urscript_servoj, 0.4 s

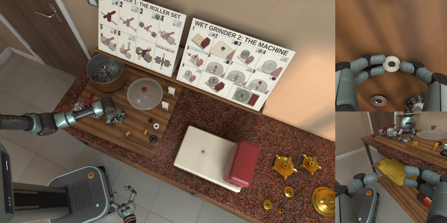R joints 14 14 61 84 -97 -18, 452 -133 97, -8 95 -29, 100 9 0, 42, tips 0 -30 130, 12 29 131, -12 29 131. L joints 21 7 67 6 -88 15, 529 291 8, 0 0 -100, -95 -31 0, 24, tips 0 23 129, 12 -17 130, -12 -19 130. Torso joints 780. Base. Camera 666 -265 1300, 13 36 -92, 94 -34 0
servoj([0.2442, 0.2385, 1.0564, 1.4727, -1.6880, -0.3083]) # right
rq_move(170) # right
set_thumb([0.000, -0.030, 0.130]) # right
set_index([0.012, 0.029, 0.131]) # right
set_middle([-0.012, 0.029, 0.131]) # right
servoj([0.3664, 0.1143, 1.1735, 0.1075, -1.5360, 0.2681]) # left
rq_move(207) # left
set_thumb([0.000, 0.023, 0.129]) # left
set_index([0.012, -0.017, 0.130]) # left
set_middle([-0.012, -0.019, 0.130]) # left
set_torso([0.780])
set_base([0.000, 0.000, 0.0000])

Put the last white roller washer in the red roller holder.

servoj([0.2418, 0.2384, 1.0611, 1.4728, -1.6875, -0.3064]) # right
servoj([0.2719, 0.2055, 1.3805, 0.3588, -1.6279, 0.2097]) # left
rq_move(238) # left
set_thumb([0.000, 0.019, 0.128]) # left
set_index([0.012, -0.014, 0.129]) # left
set_middle([-0.012, -0.015, 0.129]) # left
set_base([0.000, 0.000, -0.0002])
